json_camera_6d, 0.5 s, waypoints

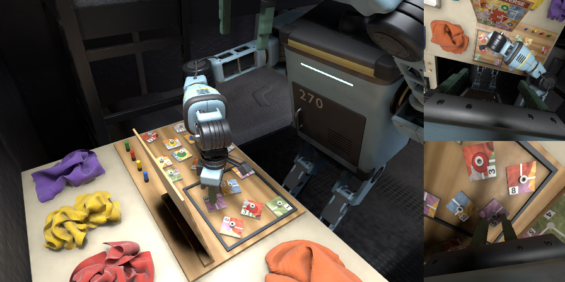R 7 150 765, 0 80 61, -22 59 -78, 28. L 61 -212 540, -1 79 61, -54 -51 67, 110. Base. Camera 637, 1 -79 -61
{"right": {"position": [0.007, 0.150, 0.765], "rotation": [0.976, 0.129, -0.176, -0.219, 0.593, -0.775], "gripper": 0.028}, "left": {"position": [0.061, -0.212, 0.540], "rotation": [-0.840, 0.326, -0.433, -0.542, -0.513, 0.666], "gripper": 0.110}, "base": [0.000, 0.000, 0.000]}

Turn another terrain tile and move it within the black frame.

{"right": {"position": [0.008, 0.165, 0.776], "rotation": [0.976, 0.142, -0.167, -0.219, 0.592, -0.775], "gripper": 0.028}, "left": {"position": [0.061, -0.212, 0.540], "rotation": [-0.840, 0.326, -0.433, -0.542, -0.513, 0.665], "gripper": 0.110}, "base": [0.000, 0.000, 0.000]}
